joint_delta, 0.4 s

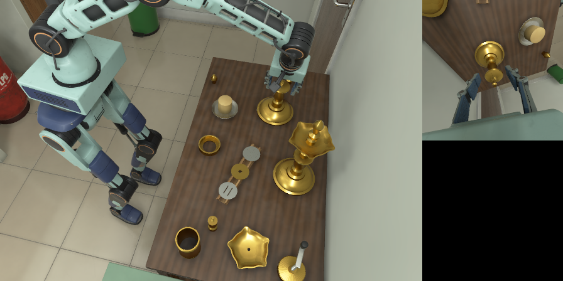R joints -8 54 1 62 22 65 89, 650 200 179, -5 35 -94, -100 -3 4, 70. Torso joints 405. Base. Camera 676 -526 932, -19 51 -84, 94 34 -1

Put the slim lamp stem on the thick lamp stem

R524417476638445409385487 B500500500
